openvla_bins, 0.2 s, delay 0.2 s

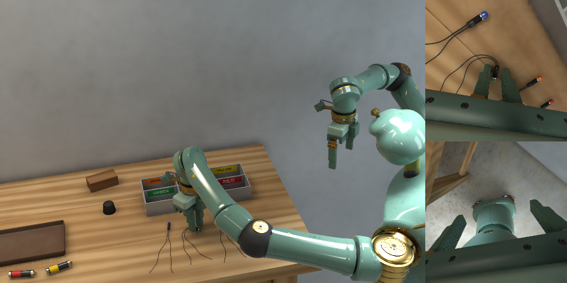R 378 39 1944, 6 85 52, 55 -46 70, 110. L -47 232 1844, 6 85 53, 68 -42 60, 19. Camera 1174, -5 -85 -52

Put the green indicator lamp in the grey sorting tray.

128 128 128 128 128 128 255 128 128 128 128 128 128 44
